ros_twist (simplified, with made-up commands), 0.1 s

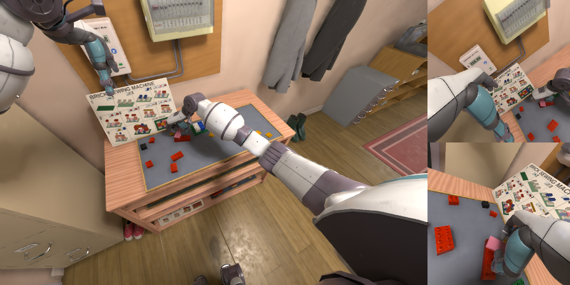R 785 -29 830, 0 0 -100, 53 85 0, 13, tips 24 34 134, 26 80 136, 9 56 79. L 688 129 1249, 0 0 -100, -100 0 0, 119, tips 22 14 152, 30 -130 154, 6 -130 154. Camera 149 -25 1497, 59 -21 -78, -33 -94 0

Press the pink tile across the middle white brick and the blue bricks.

right_twist: {linear: {x: 0.052, y: -0.168, z: 0.021}, angular: {x: -0.01, y: -0.03, z: 0.68}}
right_gripper: {position: 0.000}
right_thumb: {thumb_x: 0.000, thumb_y: 0.000, thumb_z: 0.000}
right_index: {index_x: 0.000, index_y: 0.000, index_z: 0.000}
right_middle: {middle_x: 0.000, middle_y: 0.000, middle_z: 0.000}
left_twist: {linear: {x: 0.000, y: -0.001, z: 0.000}, angular: {x: 0.00, y: 0.00, z: 0.00}}
left_gripper: {position: 0.119}
left_thumb: {thumb_x: 0.000, thumb_y: 0.000, thumb_z: 0.000}
left_index: {index_x: 0.000, index_y: 0.000, index_z: 0.000}
left_middle: {middle_x: 0.000, middle_y: 0.000, middle_z: 0.000}
